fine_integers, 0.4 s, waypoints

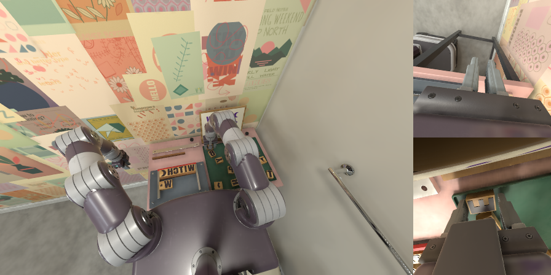R 537 -147 27, 0 0 -100, -3 -100 0, 58. L 469 407 84, 0 0 -100, 100 0 0, 17. Base. Head -12 54. Camera 16 -13 901, 57 -12 -82, -20 -98 0
53711,-14708,2695,31371,-498,-48,5790,46872,40673,8391,22231,22161,-25,1690,0,0,0,-2024,9503

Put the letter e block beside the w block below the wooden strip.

53675,-14716,2394,31376,-496,0,983,46873,40664,8318,22178,22297,9,1690,-9,4,2,-2021,9503
